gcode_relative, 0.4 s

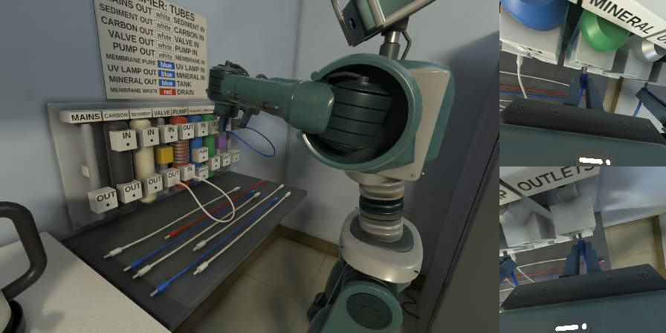R 588 -294 279, 42 0 -91, -2 -100 -1, 13. L 590 -137 279, 40 -18 -90, 0 -98 20, 13. Base. Camera -8 631 427, 49 -82 -30, -85 -52 4

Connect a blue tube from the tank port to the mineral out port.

T1 G91 G1 X2.1 Y0.2 Z0.0 A0.0 B-0.1 C0.2 S0.3
T2 G91 G1 X2.0 Y0.5 Z0.6 A-0.1 B-0.1 C-0.1 S0.0
